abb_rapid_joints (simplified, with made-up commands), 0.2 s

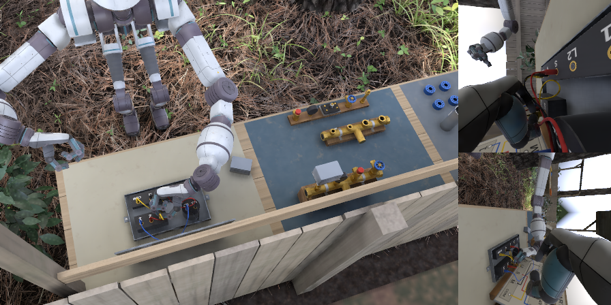R joints 101 60 -35 97 114 -70 -97, 802 -301 289, 75 30 -60, -35 93 3, 13, tips 24 35 133, 26 81 135, 9 55 92. L joints 107 19 -55 56 115 -62 -125, 1002 -50 80, 63 -54 -56, 59 80 -11, 0, tips 23 -44 133, 27 -69 137, 9 -56 80. Torso joints 274. Base. Camera 1549 -33 1701, -41 18 -89, 29 96 6
T_ROB_R: MoveAbsJ [101.4,60.1,-35.5,97.2,114.2,-69.7,-96.6], v10, fine, tool0;
T_ROB_R: g_MoveTo 12.5;
T_ROB_R: Set_thumb [24.3,35.1,133.1];
T_ROB_R: Set_index [25.7,81.4,135.3];
T_ROB_R: Set_middle [8.9,54.6,92.4];
T_ROB_L: MoveAbsJ [106.7,18.5,-55.2,55.6,114.9,-61.6,-125.1], v10, fine, tool0;
T_ROB_L: g_MoveTo 0.0;
T_ROB_L: Set_thumb [23.4,-44.4,133.3];
T_ROB_L: Set_index [27.2,-68.5,136.8];
T_ROB_L: Set_middle [8.7,-56.0,79.6];
Set_torso [273.7];
Set_base [0.0,0.0,0.0];

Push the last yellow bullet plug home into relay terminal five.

T_ROB_R: MoveAbsJ [101.5,60.1,-35.5,97.1,114.2,-69.7,-96.6], v10, fine, tool0;
T_ROB_R: g_MoveTo 12.3;
T_ROB_R: Set_thumb [24.5,35.3,133.0];
T_ROB_R: Set_index [25.3,81.7,135.4];
T_ROB_R: Set_middle [8.9,54.7,92.5];
T_ROB_L: MoveAbsJ [106.4,18.3,-55.0,54.9,114.9,-61.8,-125.8], v30, fine, tool0;
T_ROB_L: g_MoveTo 0.2;
T_ROB_L: Set_thumb [28.0,-70.0,117.9];
T_ROB_L: Set_index [32.7,-43.3,118.2];
T_ROB_L: Set_middle [8.7,-56.0,78.6];
Set_base [0.1,0.1,0.0];
